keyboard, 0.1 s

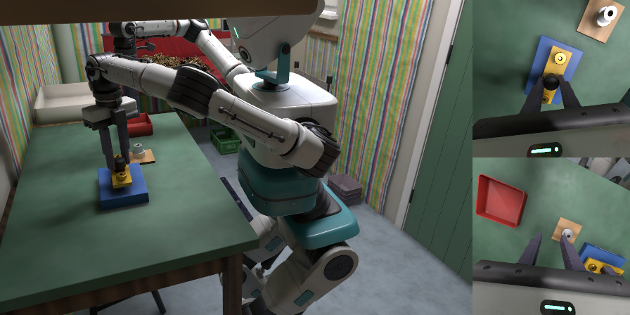R -331 419 1136, 0 100 0, 56 0 -83, 44. L -313 472 886, 0 100 1, 65 -1 76, 35. Base. Camera 561, 0 46 89, 100 -1 0

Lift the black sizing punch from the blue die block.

L> r5 x11
